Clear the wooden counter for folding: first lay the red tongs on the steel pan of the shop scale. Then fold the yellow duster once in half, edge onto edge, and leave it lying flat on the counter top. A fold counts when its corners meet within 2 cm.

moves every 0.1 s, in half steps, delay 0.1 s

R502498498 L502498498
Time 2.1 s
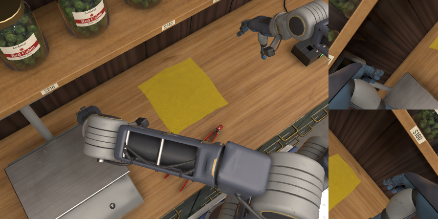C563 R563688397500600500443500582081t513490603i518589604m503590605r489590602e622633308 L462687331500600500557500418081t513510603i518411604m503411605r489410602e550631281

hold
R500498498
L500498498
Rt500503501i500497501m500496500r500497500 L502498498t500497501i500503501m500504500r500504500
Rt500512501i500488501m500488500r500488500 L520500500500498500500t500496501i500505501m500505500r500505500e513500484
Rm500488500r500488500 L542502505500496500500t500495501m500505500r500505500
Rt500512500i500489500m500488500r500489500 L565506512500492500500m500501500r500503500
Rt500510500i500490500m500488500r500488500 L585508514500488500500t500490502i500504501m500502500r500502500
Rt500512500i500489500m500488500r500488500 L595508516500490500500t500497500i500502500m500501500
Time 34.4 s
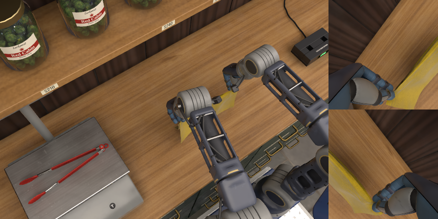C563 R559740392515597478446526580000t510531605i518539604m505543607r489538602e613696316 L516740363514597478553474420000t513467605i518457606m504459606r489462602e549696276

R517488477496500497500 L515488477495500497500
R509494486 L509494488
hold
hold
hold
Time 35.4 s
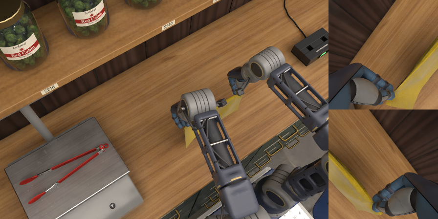C563 R561738387516596476447529580000t510531605i518539604m505543607r489538602e616696313 L519738359516596476553471420000t513467605i518457606m504459606r489462602e549696272

hold
L501498496
hold
hold
hold
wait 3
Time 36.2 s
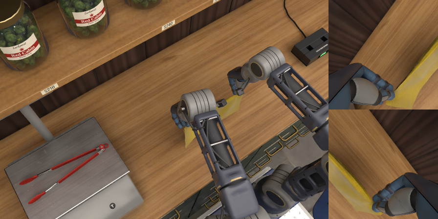C563 R561738387516596476447529580000t510531605i518539604m505543607r489538602e616696313 L519738359516596476553471420000t513467605i518457606m504459606r489462602e549696272

hold
R494512511495500497500 L492512511496500497500
R484526525491500494500 L482526525493500494500
R476540536488500491500 L476540536487500493500
R473546541486500491500 L471548541486500491500
R472550545484500490500 L470550545486500489500
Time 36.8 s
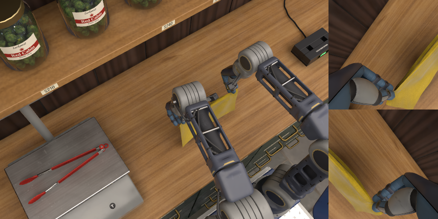C563 R557745393521593469449538577000t509531605i518539604m505543607r489538602e609696320 L515745365521593469551462423000t513466605i518457606m504459606r489462602e548696281

R470550547484500490500 L470550545484500488500
R470552545486500491500 L470550545484500490500
R470550545486500489500 L468550544484500490500
R471546543482498488500 L471548541482500488500
R473544543480500488500 L471544541482500488500
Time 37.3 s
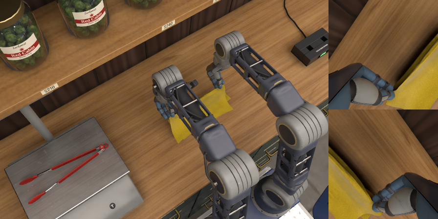C563 R549759406530584455453554570000t509531605i518539604m505543607r489538602e592699338 L506759377530584454546445430000t513466605i518457606m504459606r489462602e544699307

R470540545484500488500 L470540545486500491500
R468536546489500492500 L467536548489500492500
R470526545495500497500 L468526544493500494500
R473516541496500497500 L471516539496500497500
R479510530496500497500 L479510530498500498500
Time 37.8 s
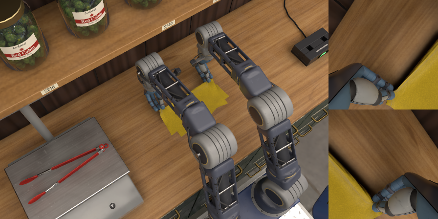C563 R540768418536576445458566563000t509531605i518539604m505543607r489538602e577709357 L498769390537575445542434437000t513466605i518457606m504459606r489462602e535711329

R485506521 L485506521496500499500
R494500511 L492500511
L498498502500500500500
hold
hold
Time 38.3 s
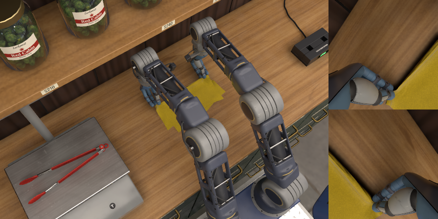C563 R538770423537574444459567562000t509531605i518539604m505543607r489538602e573714363 L495770394537574444541433438000t513466605i518457606m504459606r489462602e531716335

Lt504466480
Lt503476488i499512495m500503497r500494501
Lt500499497i500495499m499490499r499486501
Lt499516500i499484501m499478502r500480500
Ri497482490 Lt500524502i498481500m500480502r500480500
Li499486500m500487501r501489499
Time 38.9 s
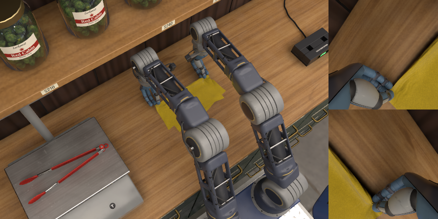C563 R538770423537575444459567562000t509531605i518539604m505543607r489538602e573714363 L495770394537574444541433438010t513472604i519448606m503450605r489445603e531716335

Li499492499m500487500r501495499
Li499493500m500486501
Lm500485502r500497500
Li500493500m500485502
Li500493501m500484503
Lm500483503
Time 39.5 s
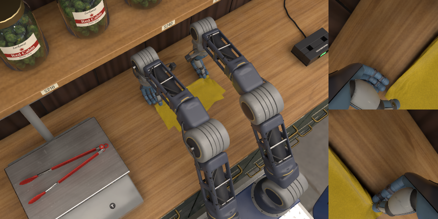C563 R538770423537575444459567562000t509531605i518539604m505543607r489538602e573714363 L495769394537574444541433438030t513484604i517440604m504443603r490437602e531716335

L500506502m500483503
L496500507i500493501m500482503r500501500
L493490513
L491474512502500500500m500485501
L490460508507500504500i500501500m500490501
